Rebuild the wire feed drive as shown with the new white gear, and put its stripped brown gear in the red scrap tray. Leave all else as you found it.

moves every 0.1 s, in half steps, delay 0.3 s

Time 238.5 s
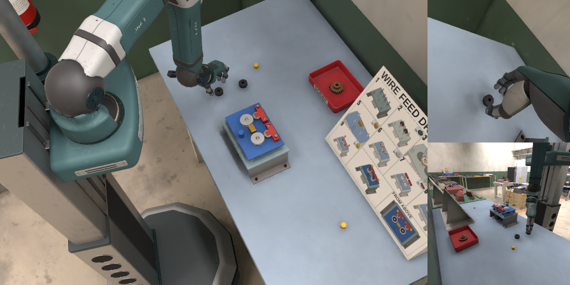C559 R465809484501600502554498584044t515517625i524577626m506576625e455670463

hold
hold
Rt500508500i500494500m500495500
hold
Ri500494500m500495500
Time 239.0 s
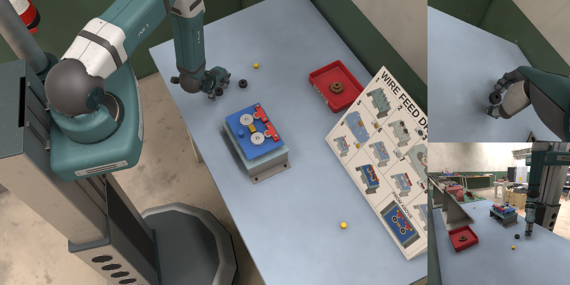C559 R465816485501600502554498584044t515517625i524577626m506576625e455676463

Rt500506500i500494500m500495500
Rt500505500i500494500m500495500
Rt500506500i500493500m500495500
Rt500501500i500493500m500499500
Rt500506498i499497499m500498499
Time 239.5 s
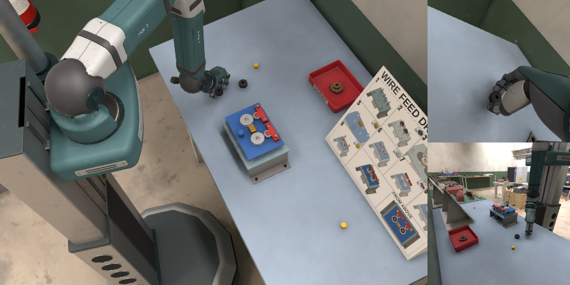C559 R465816485501600502554498584026t515527625i524567626m506568626e455676463

Rt501511497i499496498m500496498
hold
hold
hold
R500488500i499495499
